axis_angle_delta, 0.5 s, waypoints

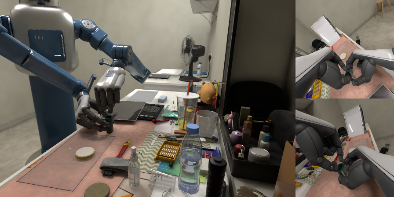R 686 176 798, 58 60 -55, 71 -70 -1, 32, tips 22 39 176, 34 91 178, 9 92 178, -15 61 79, -32 59 72. L 689 178 857, 0 0 -100, -65 76 0, 9, tips 21 -45 176, 22 -88 178, 9 -62 105, -14 -57 94, -31 -56 83. Camera 1448 -48 1142, -83 47 -28, 49 87 0

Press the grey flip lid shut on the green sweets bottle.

right position: 0.0 0.0 -0.1; gripper: 1.8; thumb: 0.1 1.1 -0.3; index: -0.1 -0.7 -0.2; middle: 0.0 -0.4 -0.1; ring: 0.0 0.0 0.0; little: 0.1 0.0 0.1
left position: 2.4 3.3 2.5; rotation: 0.67 0.50 0.55 0.4; gripper: 0.1; thumb: 0.0 -0.6 0.0; index: 0.1 0.7 0.0; middle: 0.0 0.0 0.0; ring: 0.0 0.0 0.0; little: 0.1 0.1 0.2
